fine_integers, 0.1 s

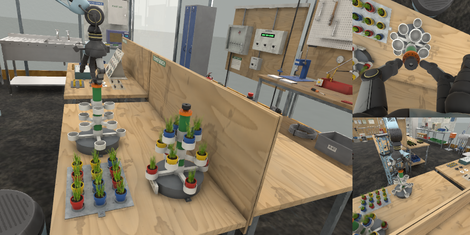R 536 -339 1126, 0 0 -100, 14 99 0, 43, tips 0 -35 176, 30 124 157, 0 32 178, -30 125 157. Camera -15 -1368 1408, 69 62 -37, 69 -72 10
53588,-33870,112636,2179,31317,4,4318,0,-3453,17572,3034,12436,15714,0,3195,17800,-3035,12455,15718

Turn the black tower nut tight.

53604,-33860,112653,288,31390,7,2888,0,-2588,17572,3034,12417,15739,0,2325,17800,-3034,12358,15785
